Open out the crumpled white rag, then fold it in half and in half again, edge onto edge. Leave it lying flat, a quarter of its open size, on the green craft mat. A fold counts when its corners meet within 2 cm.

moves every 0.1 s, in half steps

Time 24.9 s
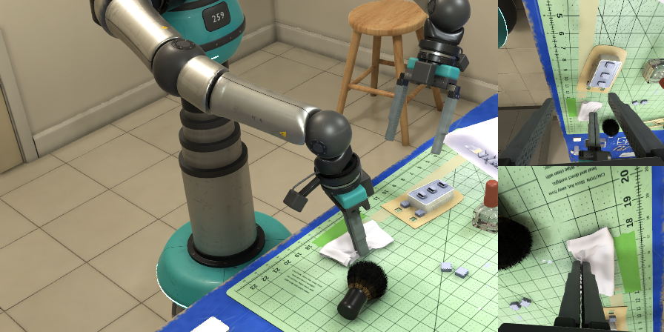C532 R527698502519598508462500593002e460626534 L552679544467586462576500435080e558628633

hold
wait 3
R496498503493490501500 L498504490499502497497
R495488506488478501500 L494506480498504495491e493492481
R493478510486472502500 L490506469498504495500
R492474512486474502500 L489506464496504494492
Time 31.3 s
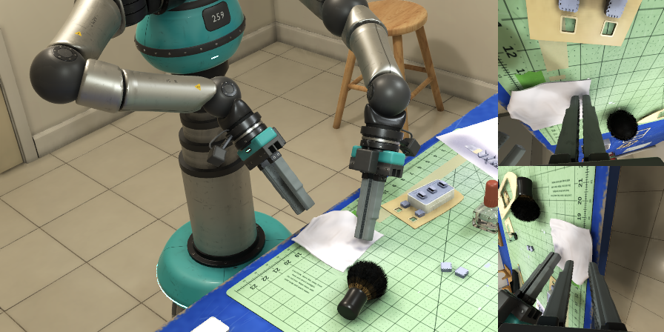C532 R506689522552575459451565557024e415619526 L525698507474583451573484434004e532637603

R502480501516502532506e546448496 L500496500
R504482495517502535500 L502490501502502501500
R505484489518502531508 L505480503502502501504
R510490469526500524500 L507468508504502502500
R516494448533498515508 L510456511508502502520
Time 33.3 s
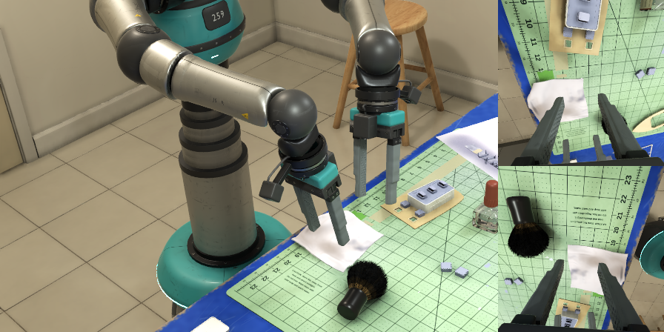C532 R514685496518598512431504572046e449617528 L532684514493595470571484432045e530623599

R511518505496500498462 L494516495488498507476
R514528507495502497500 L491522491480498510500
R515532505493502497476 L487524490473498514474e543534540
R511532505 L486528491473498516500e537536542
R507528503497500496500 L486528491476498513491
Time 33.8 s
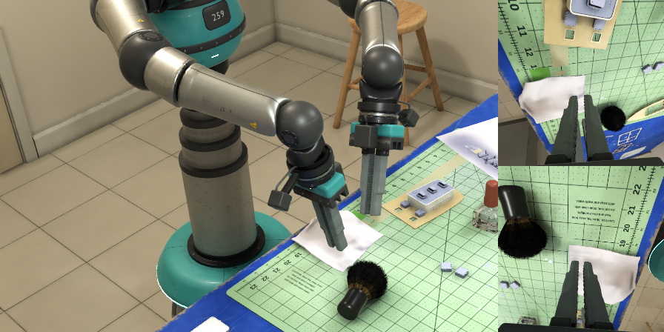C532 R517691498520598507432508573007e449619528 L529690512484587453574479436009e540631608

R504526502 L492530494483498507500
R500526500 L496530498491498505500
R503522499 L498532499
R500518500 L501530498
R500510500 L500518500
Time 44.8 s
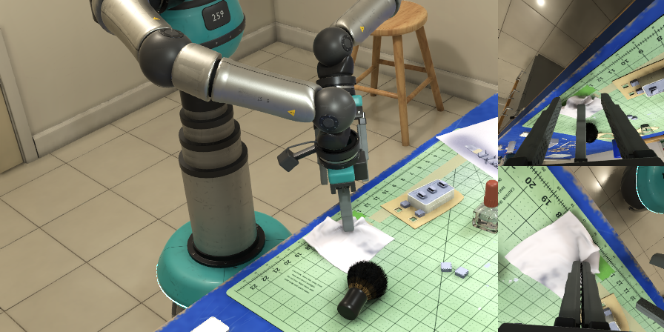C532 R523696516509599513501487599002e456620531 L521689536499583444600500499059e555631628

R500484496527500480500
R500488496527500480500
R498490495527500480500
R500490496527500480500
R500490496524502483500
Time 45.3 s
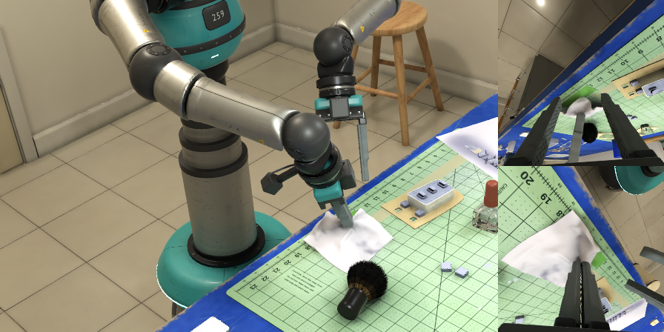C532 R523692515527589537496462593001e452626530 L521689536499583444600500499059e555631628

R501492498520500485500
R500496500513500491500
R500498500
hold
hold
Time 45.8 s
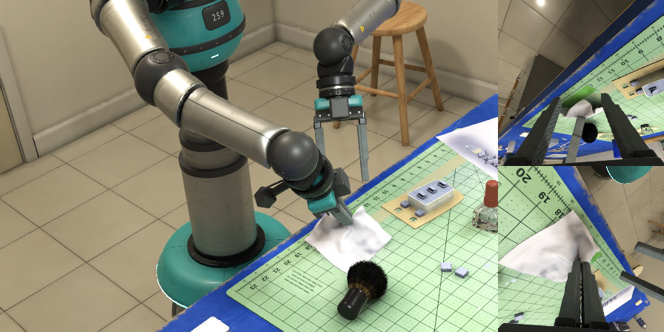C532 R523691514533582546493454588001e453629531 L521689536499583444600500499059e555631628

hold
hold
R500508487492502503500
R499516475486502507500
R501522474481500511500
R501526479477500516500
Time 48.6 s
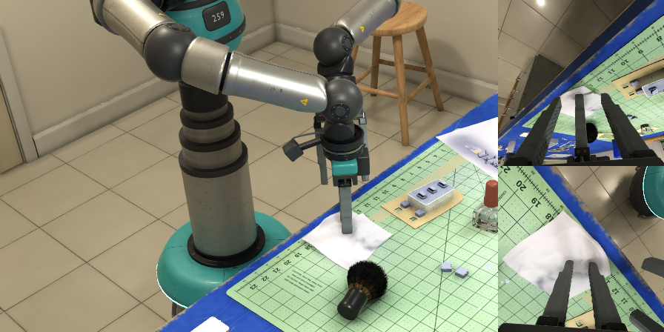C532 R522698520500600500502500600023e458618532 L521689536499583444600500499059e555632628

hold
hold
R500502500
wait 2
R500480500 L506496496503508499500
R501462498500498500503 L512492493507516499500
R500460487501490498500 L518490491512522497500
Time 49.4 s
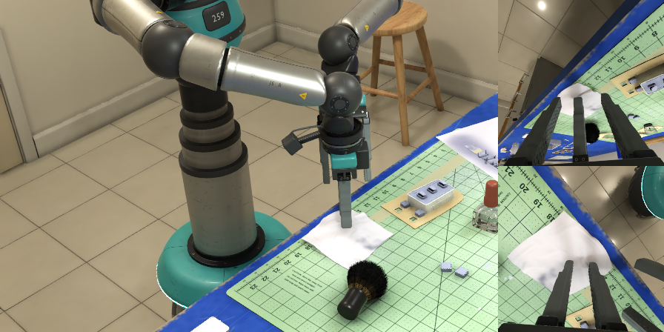C532 R522694520500600500501500600026e458616532 L523689535497584446600500493059e555630628

R496472476503480495506 L523488489517524497500
R494480466502472492500 L522488486517526497500
R495486464502466492506 L520486481514528498500
R494490462502466492500 L519490474511530492500e479484466
R494490462502466490505 L519494465504530486500e475484459
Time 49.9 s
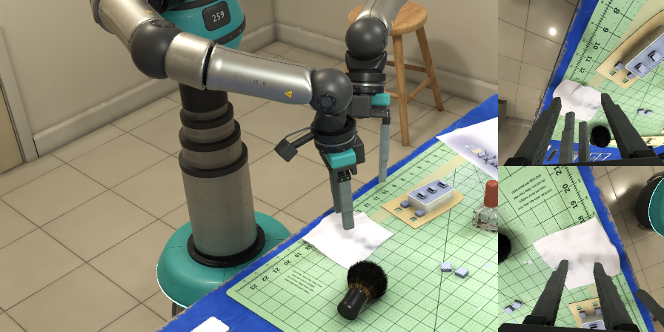C532 R521689513506600502478499598038e454616530 L528686531489591459596499471059e552625620

R492488461502464490500 L517498459501528483500
R492490461502464492506 L518498458501528483497
R495488460501464489500 L519496456501530483500
R494490462501466489504 L518498458503528484500
R492490465502468492500 L517498459502526486500
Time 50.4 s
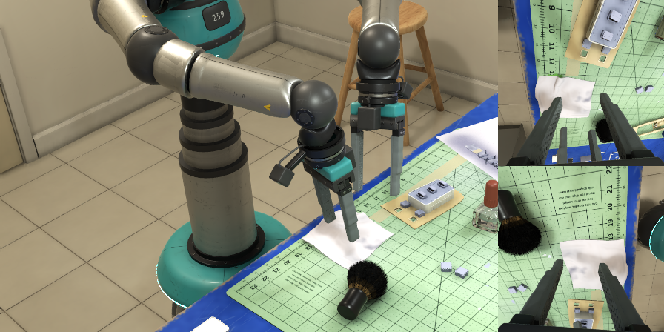C532 R519686501515599508446501584053e452618529 L533685519492593465582486444056e541623608

R495490469501470494500 L515498465500524487500
R497492474501476494500 L512500475501518489500
R497496483500484496500 L509500482502512492500
R499498493
R499498497500498500503
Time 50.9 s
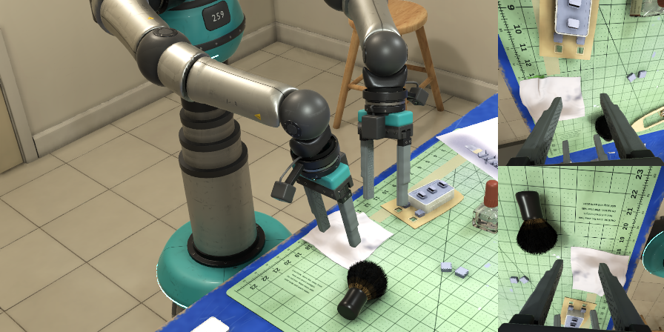C532 R518684495517598512431503572053e456619531 L536684512494594467571481432056e531623599

hold
L501500498
hold
hold
hold
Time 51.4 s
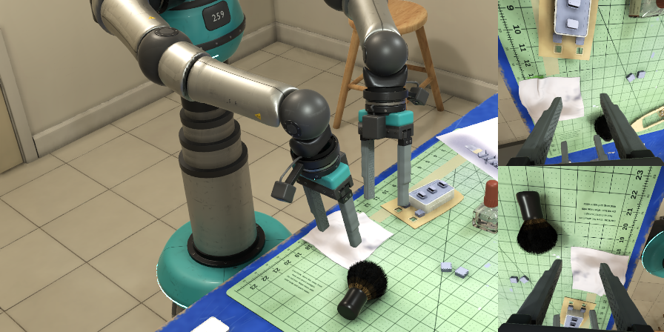C532 R518684495517598512431503572056e456619531 L536684512495594467571480433056e531623599

R498508510500500500492 L493508506499502506492
R496516522502500501477 L484516510498504513480
R493526532e470502488 L478524514499506520500
R493530539504500502481e471500491 L471528515499508526480
R491528538504502502500 L470532517500508529500
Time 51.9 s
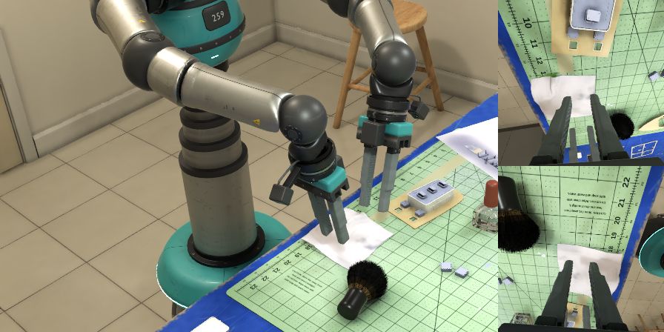C532 R517690502516598514431501572022e450620529 L530690515477592467570492429024e534627602

R493528534503502504500 L473530516499506526495
R495530520 L479532512499504517500
R498528510 L489530508498502508500
R500524504 L496530503496500503500
R500520500 L498526499
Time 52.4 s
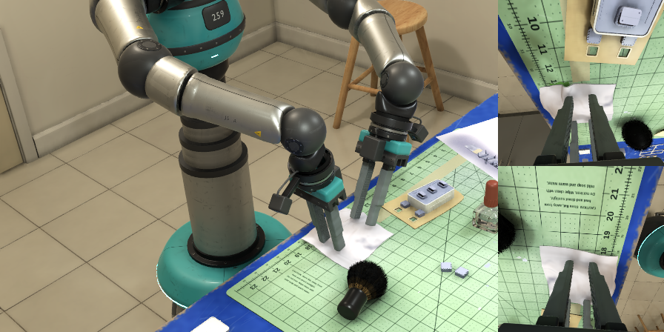C532 R516697506515598514432500573022e448623528 L527698518467588466569498428022e534634604

R500512500 L500516500
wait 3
R500502500
R500504500 L500504500
R502506501
L498506499
R502506501500500500490 L498506499501500498490
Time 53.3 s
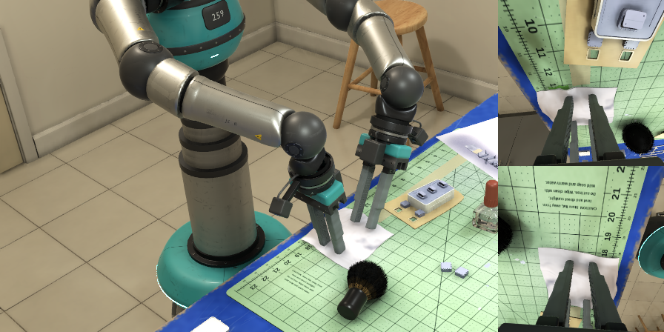C532 R516698506515598514432500573022e448624529 L527699518467588465569498428022e534635604

R502506501500500500490 L498506499501500498490
R500506500500500500490
hold
R500508500502500501503
hold
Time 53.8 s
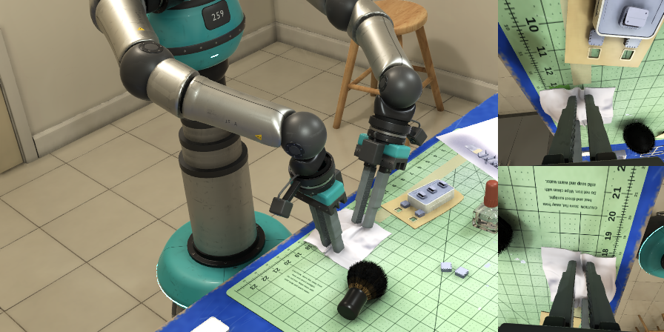C532 R516698506515598514432500573015e448624529 L526699518467588466569498428012e534635604

R500506500500500500494 L503506499500498500496
hold
R498506499 L503506499500500500496
hold
R498508499500498500495 L500506500501500498495
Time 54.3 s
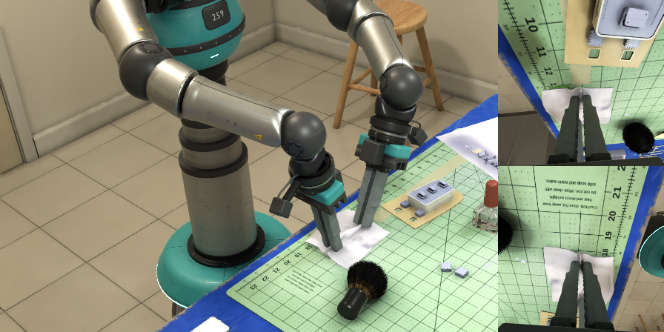C532 R516698506516598514432500573003e448624529 L526699518466588465569498428002e534635604

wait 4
R498506499
hold
hold
R498490499495502497500 L502498501506500487500
R499474497489502490500 L502486501513500477500
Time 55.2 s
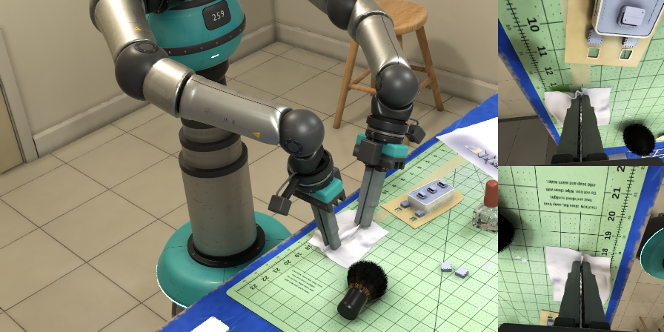C532 R516697506517598511432504573002e447623528 L527699518472591468569496428002e534634604

R502462492485500484500 L501476498516500470500
R507464490482498482500 L501472498515498469500
R513470486480498482500 L507472494506498469500
R517476484479500479500 L514472489493498472500
R520478481477500478500 L518472484483498474500
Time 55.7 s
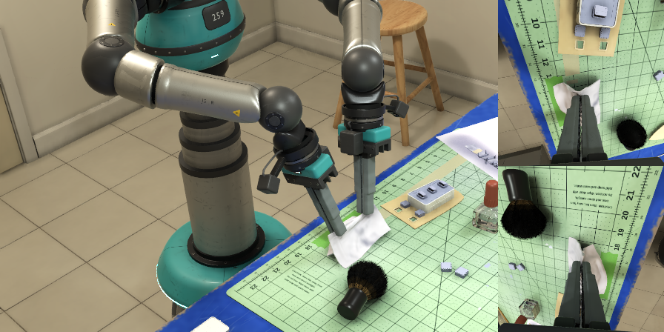C532 R519688503535594494434529570002e435619525 L528691516498596471567480429002e532626600

R519478483477498478500 L521474483476498475500
R516482485477498478500 L522476482474498475500
R510490489475500477500 L519480483474498475500e525482518
R504502495477500478500 L512488488476500475500
R499510502477500478500 L506498496476500475500
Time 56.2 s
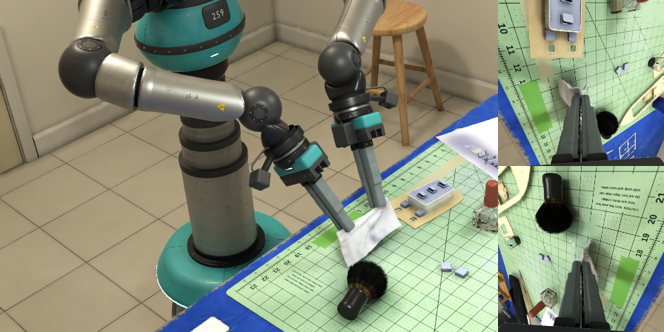C532 R522686500553581475442556560002e426619525 L533686512520584450560449438002e539622606

R491518509480500482500 L498512504475498477500
R485520517482498482500 L490518511477498478500
R481522522485498486500 L482522518480500482500
R476524522486500487500 L475524524484500483500
R475524524487500490500 L475528526486500487500
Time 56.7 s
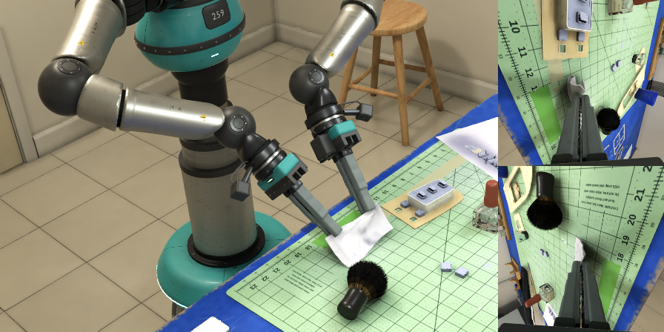C532 R517692505564568464451571550002e416626527 L528692517533569436549429449002e543627610

R475524524491500491500 L475528526489500490500e497524501
R479522521493500492500e477516507 L477524525491500491500
R483518516494500495500e484512506 L480520519494500493500
R490508511 L488512512497500496500
R496504503498500499500
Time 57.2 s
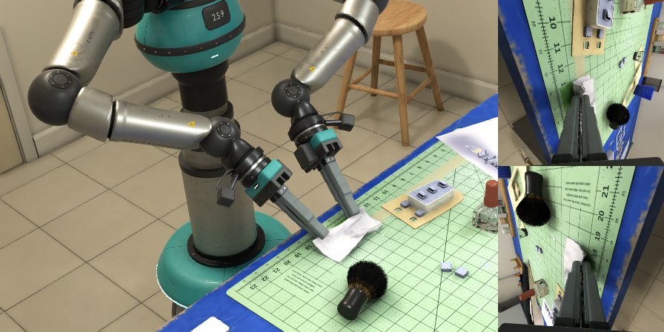C532 R512696510567563461455576547002e410631528 L523697522537563431545423454002e542632610

hold
R501500498
hold
hold
R500498500500500500511 L502498501500500500511
R499494502 L502496501
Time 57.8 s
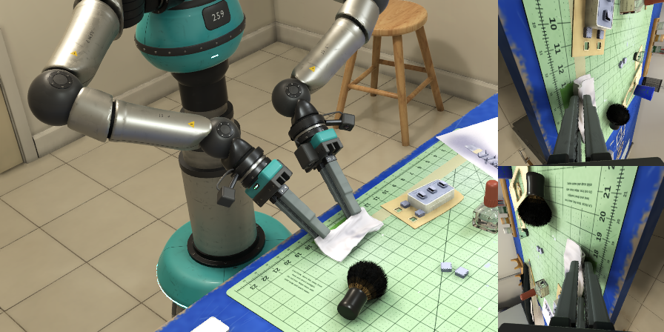C532 R513695509567563461456577546011e410631528 L524697522537563432545424454011e542632611

R486486511 L497492507
R474480517 L491486514
R477476511504508500500 L489482519
R487482505510516502505 L491482520500500500503
R497488496514522502500 L497484516502500505500
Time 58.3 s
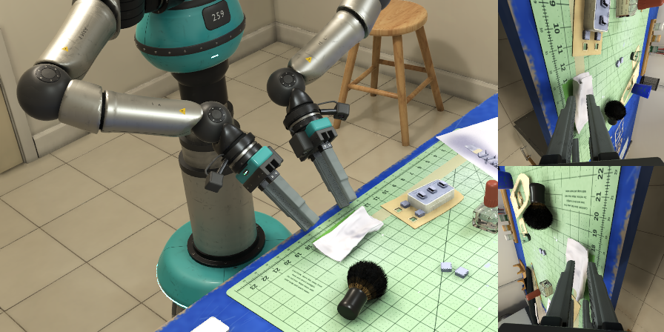C532 R508691512563566459458574553018e406629529 L522693526536563432545424454016e544630612

R505492494516526503504 L500488509504502511503
R507496490518530504500 L507492503505504513500
R507494490518530504503 L513494502505504518504
R504494491520530505500 L513494500506504520500
R506494492520530505504 L513494500508504520504
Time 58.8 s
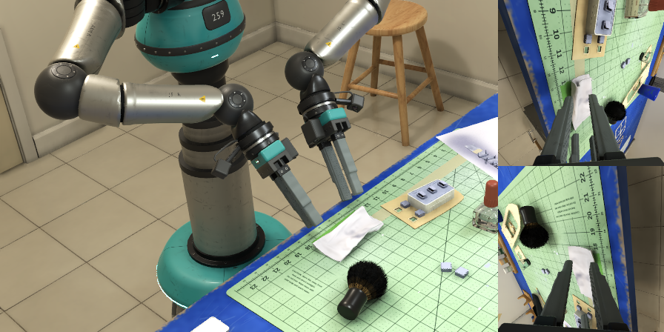C532 R509689510549575456474561575029e414628527 L524691527524571434555434448026e549627617

R506496492518530504500 L513494500508504520500
R508496493518530504503 L511494501507506519504
R506494492518530504500 L513494502507506519500
R506494492518530504504e533490496 L513494500506504520504
R506494492518530504500e535488497 L512494499506504520500
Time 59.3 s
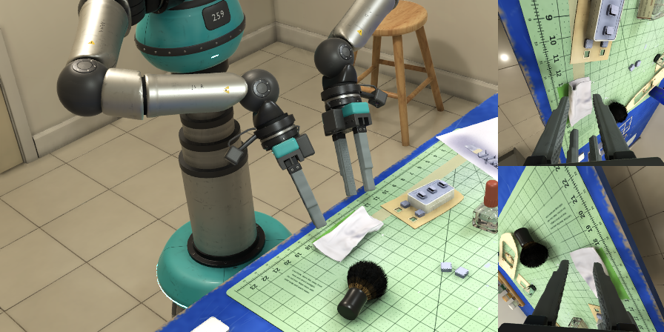C532 R511688508533584458495546589036e423627526 L528689527508579439563449442035e553623622

R505496494518530504503 L513494502507504519504
R507494494518530504500 L513492502507504519500
R507494494518530504503 L513494502508504520503
R507494494519528502500 L513494502508504521500
R505494494519528502504 L513492502506506520504
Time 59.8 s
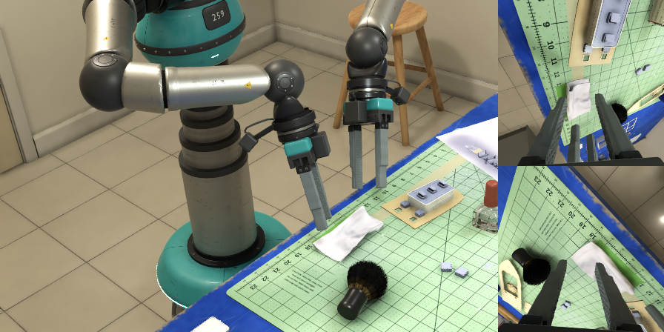C532 R513686506520592467519530594046e432626526 L531687527490582444569465437045e555621624

R507494494518530504500 L513494502507506519500
R507494494518530504503 L513494502507504519504
R507494494518530504500 L511492501507504519500
R506492496518530504504 L513492502507504519504
R508492497518528504500 L513492502508506520500
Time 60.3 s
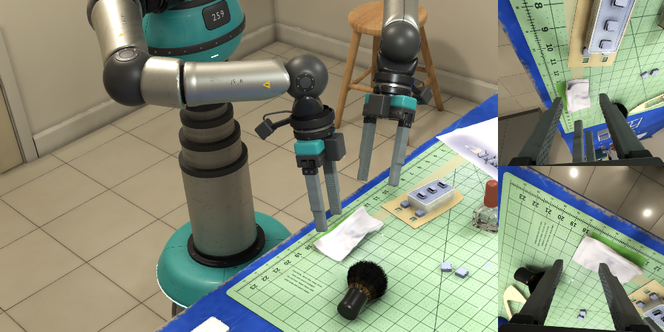C532 R515685505509597478542516589053e442625527 L534685527475583449571480433054e555624625

R508494497518528504503 L513492502507506519503
R509494495518530504500 L511494501507504519500
R509494495518530504503 L510494502505504518500
R506494496516528503500 L508494502505504513500
R505492498514524502500 L506494501504502511503
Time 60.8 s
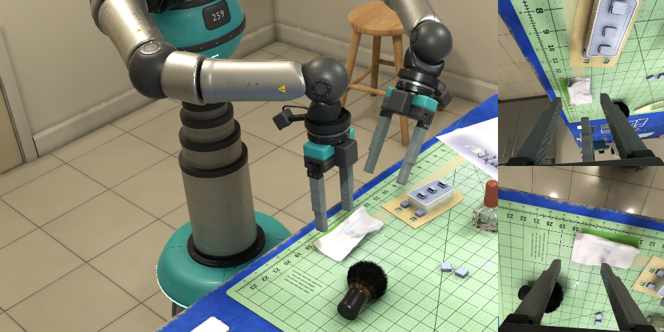C532 R517683504501600495566503575059e452624530 L538683527459580456570496429060e552627621

R505494498513518502500 L506496501503500508500
R505496498508512502500 L504498500502500505500
R501498498504506502500 L502498501501502503500
R500500500500502500500
hold
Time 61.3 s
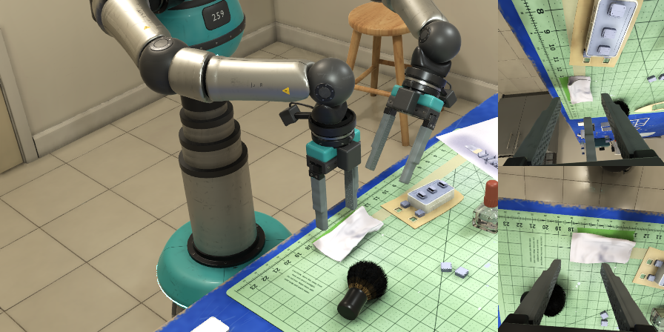C532 R518682504500600500572500570059e456624531 L538682528456579457569500428060e551628620

hold
hold
hold
R495514497500500500488 L494510495500498500491
R490532498500500500468 L485522489500498500475
R486544498 L477532483
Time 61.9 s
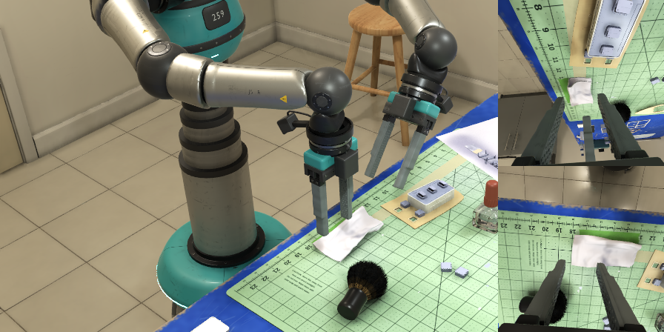C532 R516686503500600500572500570041e455625531 L536686526456579457570500429045e550629619

R486548498500498500479e486518498 L474536481500500500472
R487546498e490514498 L474536481
R494540499 L475534482500498500483e483508481
R498532499 L482526487e487506485
R500524500 L489516490
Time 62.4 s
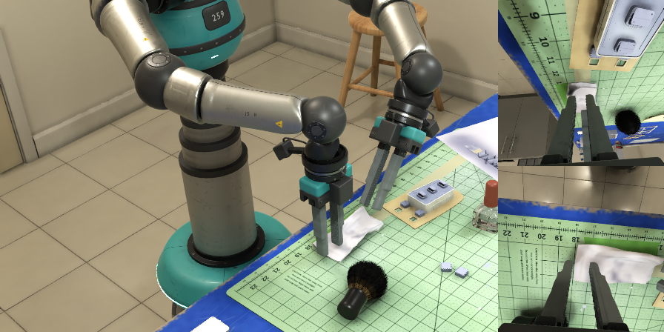C532 R514697503500600500571500570025e453630531 L530694522456579457570500429014e545633614

R500514500 L494510495
hold
R500500500
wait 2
R500504500
R500508500
R500510500
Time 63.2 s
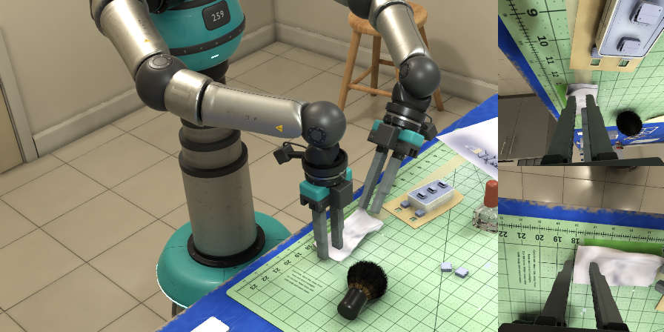C532 R514698503501600500571499570025e453631531 L529695521456579456570500429014e544634613

R500512500500500500492
hold
R496510498499500502500
R495510497499500502497
hold
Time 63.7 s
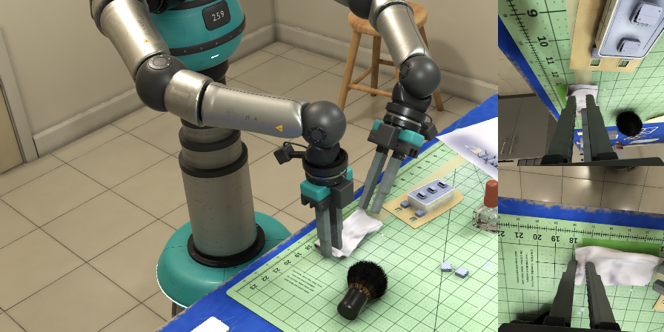C532 R515699504501600501571499571014e453631531 L530695521456579456570500429014e544634613

hold
R495510497498500504494
hold
hold
hold
R494510495499500502495
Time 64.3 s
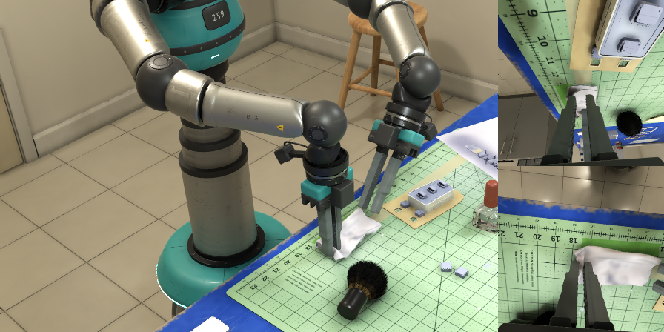C532 R515698504501600500571499571007e453631531 L530695521456579456570500429014e544634613

hold
R495512497
hold
R495510497
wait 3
R497496501 L490512493
R501482503 L482522487
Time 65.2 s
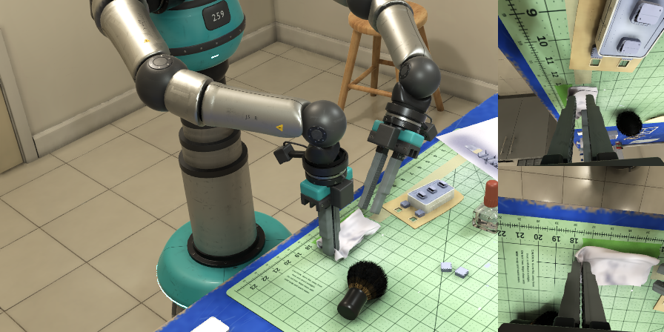C532 R515698504500600500571500571002e453631531 L529695521456579456571500429014e544634613

R509470509 L485520489
R514466513 L495512496
R518466518
R521468521
R524472525
